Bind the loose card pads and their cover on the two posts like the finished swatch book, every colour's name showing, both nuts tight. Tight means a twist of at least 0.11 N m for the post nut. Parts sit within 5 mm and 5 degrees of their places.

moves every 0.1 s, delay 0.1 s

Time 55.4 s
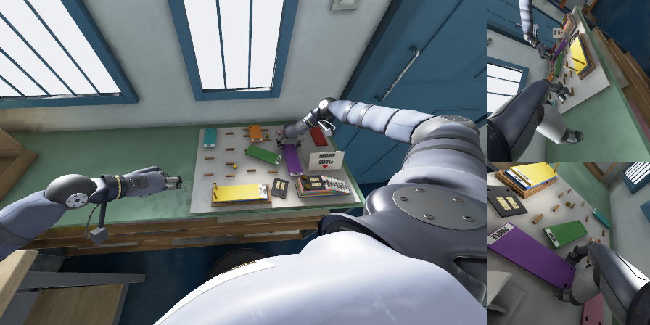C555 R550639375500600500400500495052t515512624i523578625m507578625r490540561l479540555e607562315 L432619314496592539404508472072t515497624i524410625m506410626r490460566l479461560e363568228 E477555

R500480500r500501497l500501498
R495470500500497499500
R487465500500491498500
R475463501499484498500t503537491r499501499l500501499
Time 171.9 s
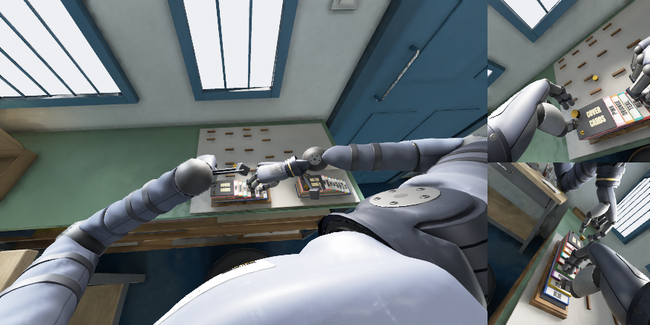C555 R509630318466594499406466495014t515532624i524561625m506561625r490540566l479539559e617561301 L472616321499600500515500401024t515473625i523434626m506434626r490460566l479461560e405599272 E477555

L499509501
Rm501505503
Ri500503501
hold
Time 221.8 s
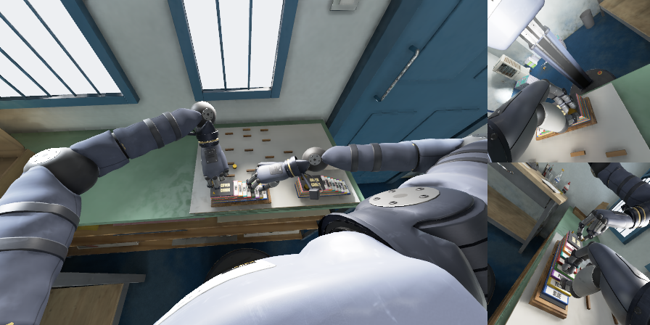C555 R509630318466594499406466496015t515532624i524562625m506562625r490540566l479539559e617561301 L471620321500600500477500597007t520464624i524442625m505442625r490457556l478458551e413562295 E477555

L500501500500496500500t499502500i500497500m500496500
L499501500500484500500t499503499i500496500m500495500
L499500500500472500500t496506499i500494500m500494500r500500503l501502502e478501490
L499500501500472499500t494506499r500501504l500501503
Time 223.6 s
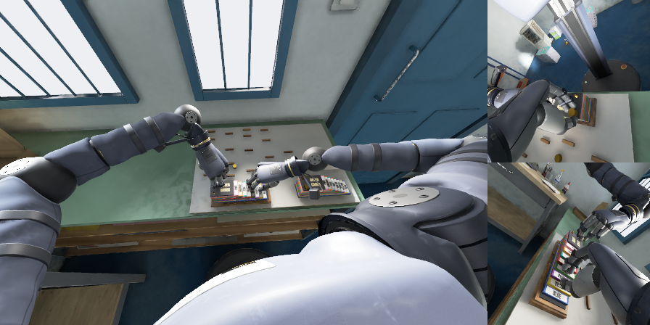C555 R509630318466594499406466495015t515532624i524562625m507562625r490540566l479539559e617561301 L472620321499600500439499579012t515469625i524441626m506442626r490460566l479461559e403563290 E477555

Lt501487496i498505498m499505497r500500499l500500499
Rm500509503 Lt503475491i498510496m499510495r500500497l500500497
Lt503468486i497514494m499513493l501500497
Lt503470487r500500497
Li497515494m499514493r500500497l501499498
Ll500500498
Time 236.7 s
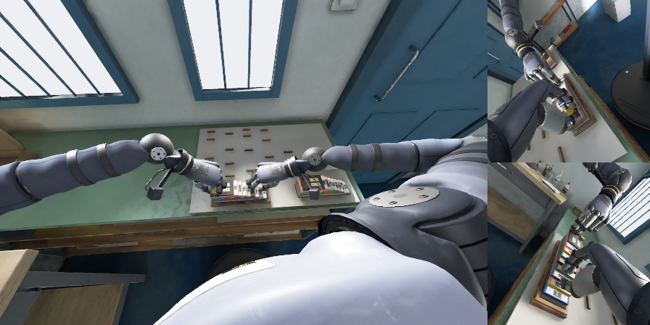C555 R509630318466594499406466496015t515532624i524561625m506562625r490540566l479539559e617561301 L471619312500600500401500512009t514465624i524442625m506440625r490457556l478458551e381557275 E477555

L498502502499552500500t502486495i498509497
L499502503499553500500e538503530
L499502503500553500500
L499502502500553500500e541492527
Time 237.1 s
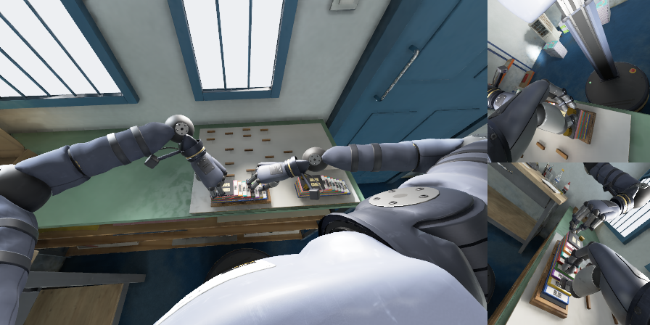C555 R509630318466594499406466495015t515532624i524561625m506562625r490540566l479539559e617561301 L471619312500600500436500577008t515464624i524441625m506440625r490457556l478458551e395562285 E477555

Rm501507503 L499502502500542500500
Rm501507503 L499502502499521501500e519493511
Rm501507503
Rm501507503
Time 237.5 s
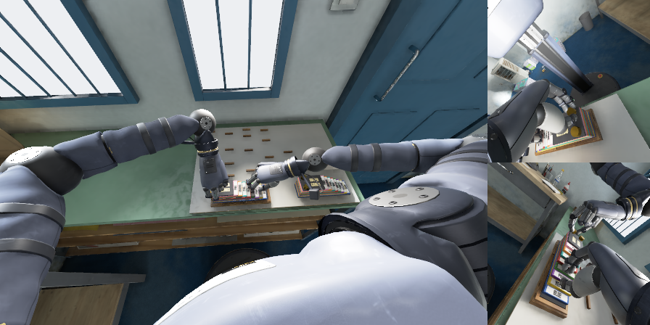C555 R509630318466594499406466495015t515532624i524561625m506562625r490540566l479539559e617562301 L471620312500600499479501598008t515464624i524442625m506440625r490457556l478458551e407559293 E477555

Rm501507504
L499502501501500500500t500493498i499505498m500504499
L499501500502499500500t499500500i500501500m500501500
R499505499 L499501500501490500500t500501500i500498500m500498500
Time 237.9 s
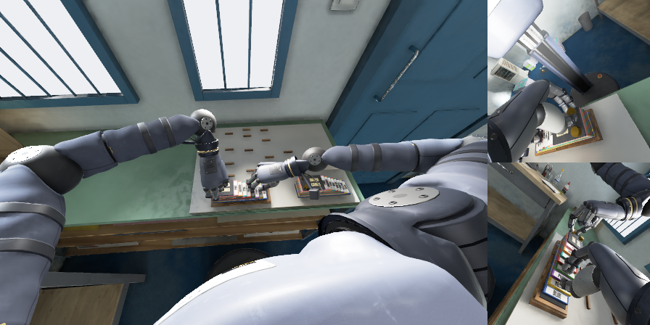C555 R509630318466594499406466496015t515532624i524561625m507562626r490540566l479539559e617562301 L472620312500600500479500598009t515465624i524441625m506440625r490457556l478458551e408559294 E477555

L499502501500476500500t500502500i500497500m500497500
R499504499 L499502501500462500500t500503500i500496500m500496500e471503483
Rm500508503 L499500501501452499500t500505500i500494500m500495500r500501502l500501501
L499499500501448499500i499495500r500500504l500500503e460498472
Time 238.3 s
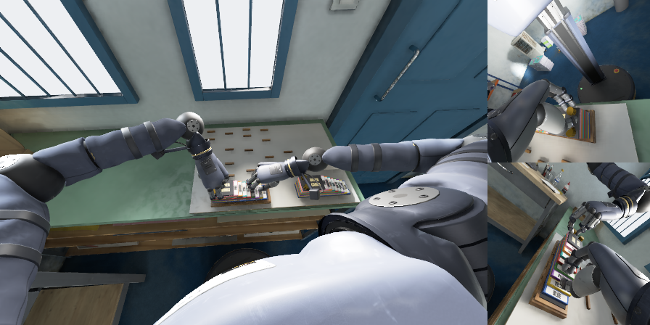C555 R509630318466594499406466496015t515532624i524561625m507562626r490540566l479539559e617561301 L472620312499600501441499581016t515468624i525437625m506436625r490457556l478458551e401560289 E477555

L499500500500447499500t500503500m501498500r500501504l500501503
L499499500500449499500t500502500r500503504l501502506
L499499500500454499500r500502504e475488477
R499504500 L499500500500458499500r500502504l500500503e483476485
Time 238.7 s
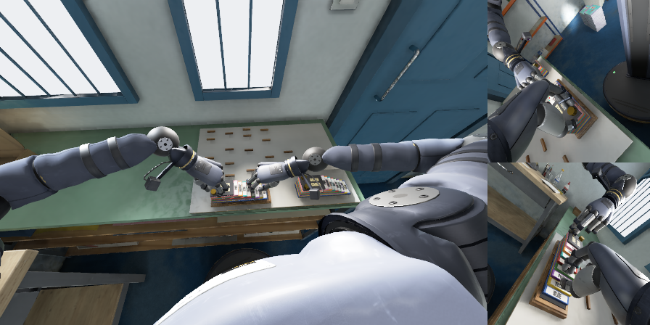C555 R509630318466594499406466496015t515532624i524561625m506562625r490540566l479539559e617561301 L472620312499600500402499517024t515472624i524433625m506434625r490460561l478461556e385558278 E477555

L499500501501462499500r500500502l500500502
L500500500501466499500r500500502e493477494
L500500499500469499500
L499500500499468499500r500500502
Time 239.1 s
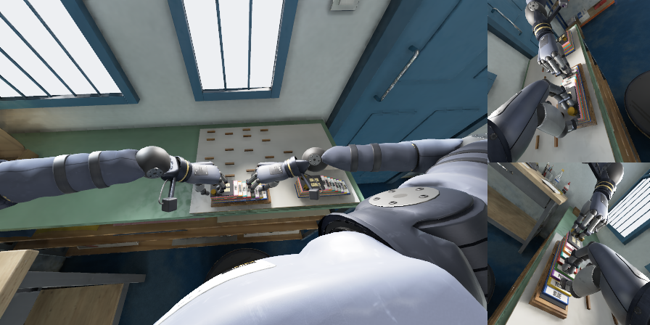C555 R509630318466594499406466495015t515532624i524561625m506562625r490540566l479539559e617562301 L471620312499600501407500464024t515473624i524433625m506434625r490460565l478461559e380549274 E477555

L499500500499465499500
L500500501500463500500
L500500502501459500500
L500500502501452500500e518532514
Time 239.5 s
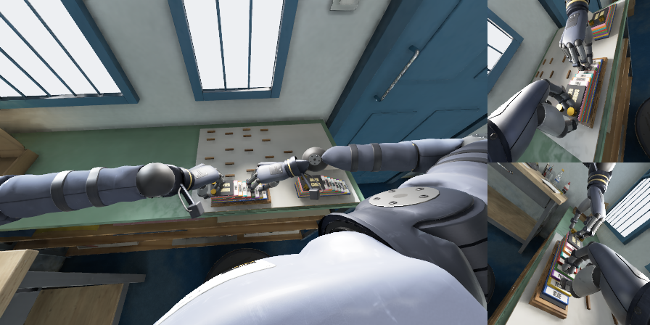C555 R509630318466594499406466495015t515532624i524561625m506562625r490540566l479539559e617562301 L472620312500600500437500422024t515473624i524433625m507434625r490460566l478461559e379555272 E477555

L499500501500447500500
L496501503500445500500e538528527
L497502502500459500500m499498501
L499501501500481501500
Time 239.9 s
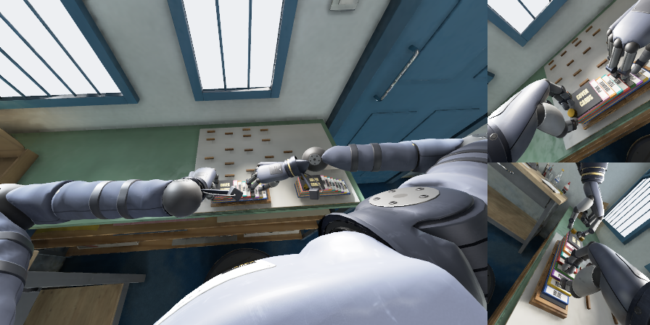C555 R509630318466594499406466495015t515532624i524561625m506562625r490540566l479539559e617562301 L472620312501600501507501400024t515473624i524433625m507435625r490460566l478461559e390568279 E477555

hold
hold
hold
hold
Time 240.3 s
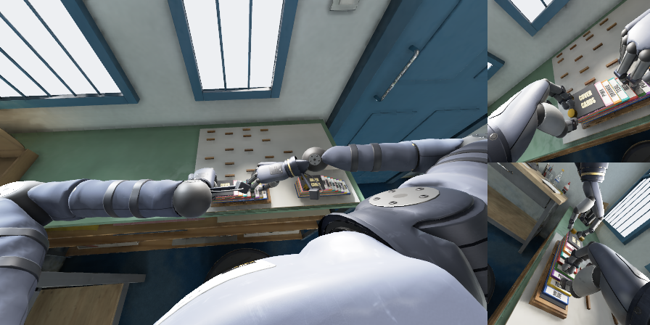C555 R509630318466594499406466495015t515532624i524561625m506562625r490540566l479539559e617562301 L472620312500600501516501401024t515473624i524434625m506434625r490460566l478461559e394571282 E477555

L499501500499501500500t500496500i500504500m500505500
L499500500
L499500500499501500500i500505500m500505500
L500500500499502500500t500501500i500505500m500505500
Li500505500m500505500
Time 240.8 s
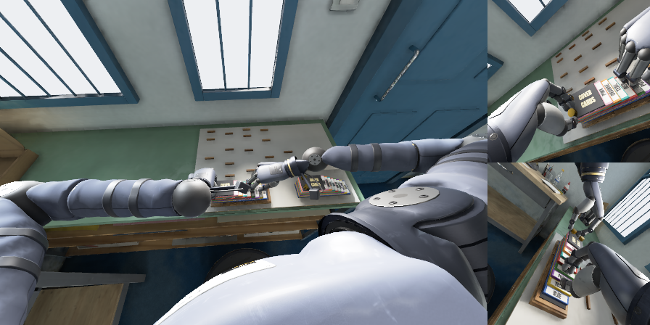C555 R509630318466594499406466495015t515532624i524561625m506562625r490540566l479539559e617562301 L472620312500600500515500401017t515470624i524438625m506438625r490460566l478461559e394570282 E477555

R499503500 L499500501500503500500i500505500m500505500
L499500501500510500500i500505500m500506500
L499500500500520500500t500499500i500501500m500501499
L499501499500536500500t501493499i499502499m500503498r500500499e472481481
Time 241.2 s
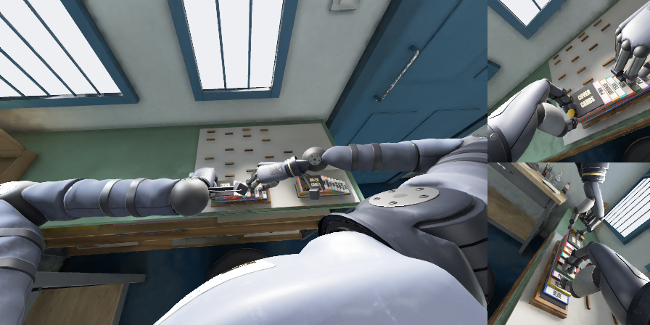C555 R509630318466594499406466496015t515532624i524561625m506562625r490540566l479539559e617561301 L472620312500600500507500400013t515472624i524443626m506444626r490460566l478461559e392569281 E477555

L500501499500549499500t501487497i499505498m500505497r500500497l501500497
L499500499499551499500t502483495i498508496m500507496
L499500499499549499500t501485495i498509496r500500497e483460489
L500500499500543499500m499508496r500500497l501500498
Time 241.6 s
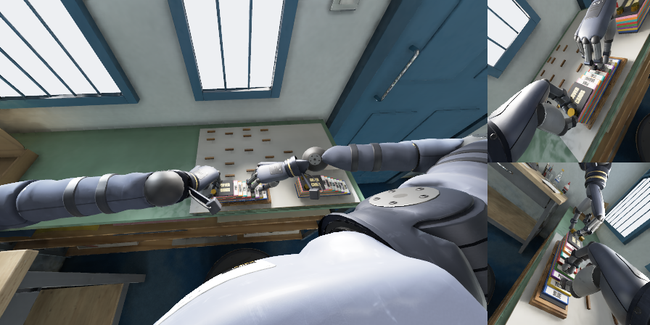C555 R509630318466594499406466495015t515532624i524561625m506562625r490540566l479539559e617561301 L472620312499600499447499415010t516468624i524442626m506444625r490460564l479461557e381560273 E477555

Rm501509502 L499500500500535499500t500488496r500500497l501500498e500465504
L499500500500531499500r500500497l500500498
L499500500500530499500r500500497l500500498e506486505
R499503499m500508503 L498500501500531499500e503513503
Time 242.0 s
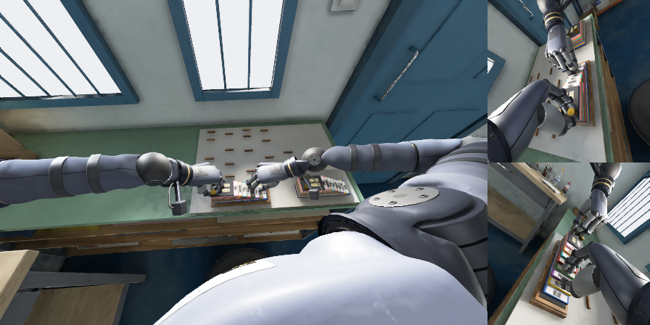C555 R509631318466594499406466495015t515532624i524561625m507563625r490540566l479539559e617562301 L472621312499600500410499457009t515467624i524442625m506444625r490460561l479461555e380545274 E477555

L499499501499533500500m500507497r500499498l500499498e501534501
R498504499i499500500m500507503 L498499500499534500500e506542503
L498500500499540500500t500486496i498511497m500507497r500499498
L498500500500548500500
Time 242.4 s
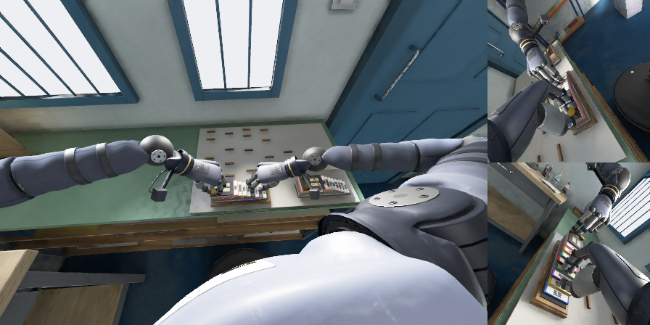C555 R509630318466594499406466496015t515532624i524562625m506563625r490540566l479539559e617561301 L472620312499600500400499503009t515467623i524442625m506445625r490460558l479460552e382555276 E477555

Ri500500501 L498500500500554500500i498512496m500508496r499499499l500499499
Rm500507504 L498501500499556500500
L498501500499556500500i497513496m500510496r499498499e543501530
R498505500 L498501501500556500500
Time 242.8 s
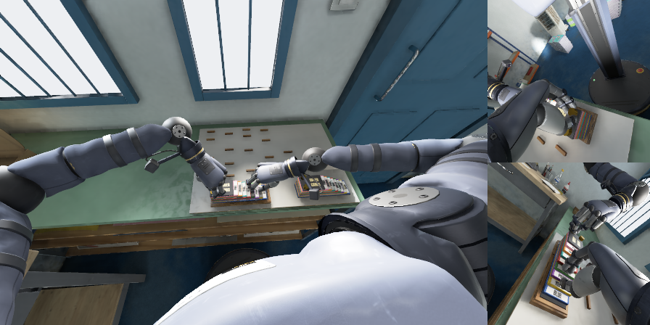C555 R509630318466594499406466496015t515532624i523562626m506562625r490540566l479539559e617562301 L472620312500600500430500572009t515467624i524442626m506444625r490459557l478459551e395561286 E477555

Rm501507503 L497500501500542501500
R499505500i501501500 L497500501500519501500
L497501502
hold
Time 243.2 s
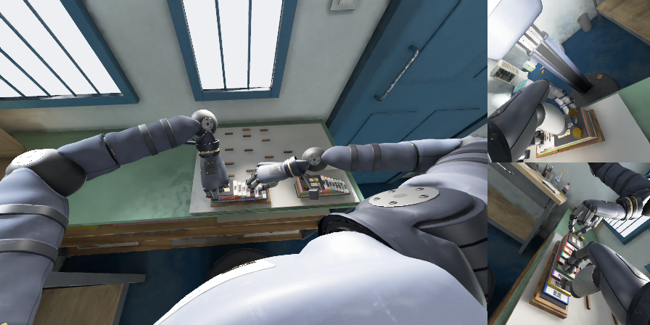C555 R509630318465594499406465495015t515532624i523561626m506562625r490540566l479539559e616562301 L472620312500600499481501598009t514467624i524443626m507445626r490458556l478459551e408561293 E477555

Li498511496m499508496
R499504500 L496501502501499501500t501493498i499505498m500504498e498495500
L495501503501498501500t500501500i500499500m501500500
L495501503502488502500t500502500i500498500m500499500
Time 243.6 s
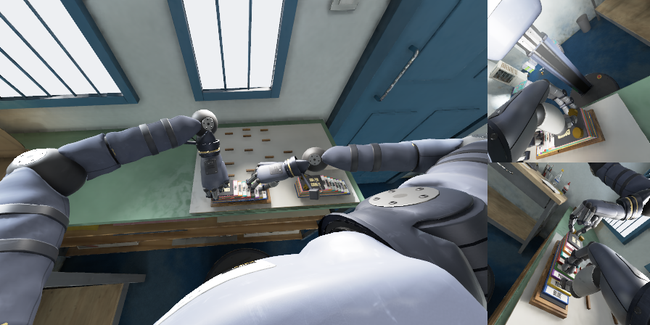C555 R509630318466594499406466495015t515532624i524562626m506562625r490540566l479539559e617562301 L472619312501600499482501598009t514467624i524443626m506445626r490458556l478459551e408560294 E477555

Rm500506503 L495501503501473501500t500503500i499498500m500498500
L496501502501460500500t500504500i499497500m500498499e469503482
L497501501501451500500t501507500i500491499m500492498r500501502l500501502e462500476
L498501501501446500500t501503500i500492498m500493498r500501504l501503503
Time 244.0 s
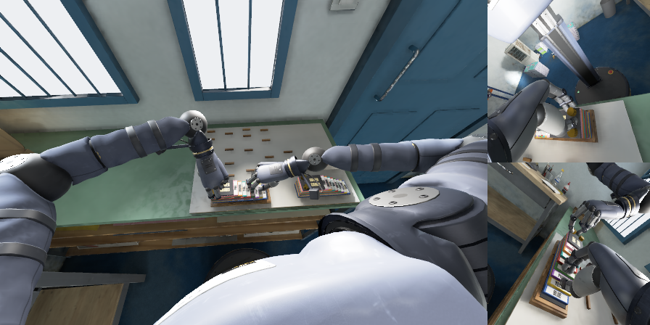C555 R509630318466594499406466495015t515532624i524562626m506562625r490540566l479539559e617562301 L471619312499600500450499587017t514470624i524439627m507438627r490458556l478459551e401561290 E477555

L499501501501444499500i500495499m499494498r501503505l501502505
L500500501501447499500i499500500m500499500r500501506e466492471
L500499500500452498500i500502500l500500503
L500499500501456498500i500502500m500502501r500499503
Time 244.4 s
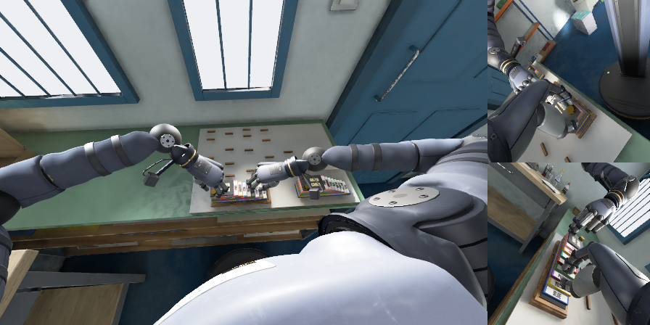C555 R509630318466594499406466495015t515532624i524561626m506561625r490540566l479539559e617561301 L471620312498600501403497526027t515474624i524432625m506431625r490460562l479461556e385559278 E477555

L500500500501459499500r500500502l500500502
Ri499501500 L500499500501461499500r500500502e490498488
L500500499500462499500l501500502
L500500500500462499500
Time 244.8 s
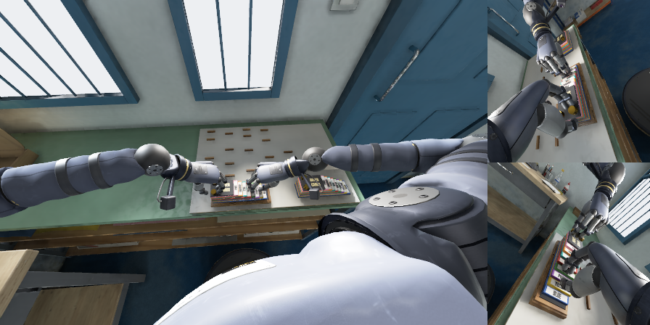C555 R509630318466594499406466495015t515532624i524562626m506562625r490540566l479539559e617562301 L471620312498600501406498465025t515474624i524434625m506433625r490460565l478461558e378556271 E477555

L500500501501461499500l500500501
Ri501500500 L500500501501457499500
Rm500507503 L500500501501451500500
L499500502501446500500e530530522
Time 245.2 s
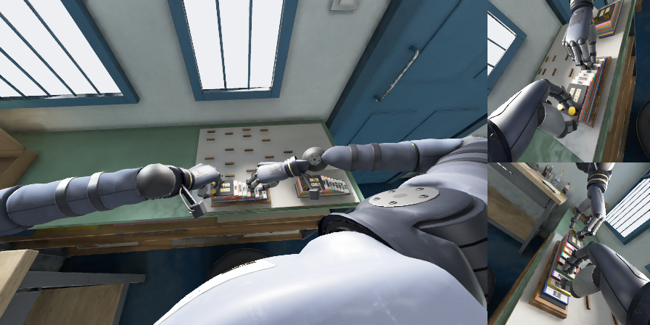C555 R509630318466594499406466495015t515532624i523562625m506562625r490540566l479539559e617562301 L471620312499600500442500419025t515474624i524434625m507433626r490460566l479461560e379565270 E477555

L497501503501445500500
Rm501507503 L498502502500457500500
R499505500 L499501501500479501500
hold
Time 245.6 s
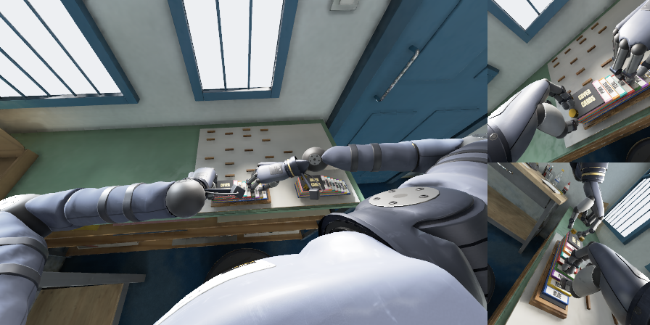C555 R509630318466594499406466495015t515532624i524562625m506562625r490540566l479539559e617562301 L471620312500600501511501401025t515474624i524434625m506434625r490460566l478461560e393577278 E477555

R499504499 L499501500
L499501500499500500500
Li500498501
hold
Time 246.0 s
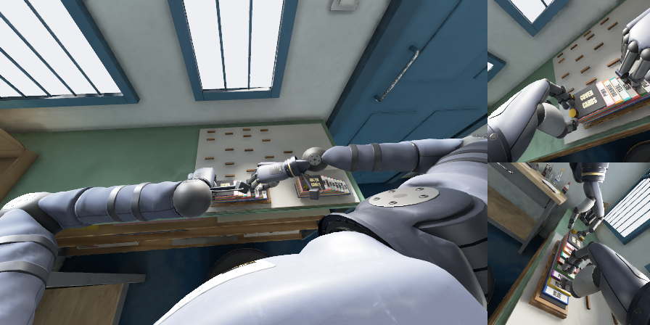C555 R509630318466594499406466495015t515532624i524562625m506562625r490540566l479539559e617562301 L471619312499600501516501401024t515474624i523435625m506433625r490460566l478461560e395578280 E477555

L500501500t500496501i500504501m500505500
L501501500499501499500i500505500
L502501499t500496500i500507499m500506499
L501501500499501499500t500494500i500507500m500506500
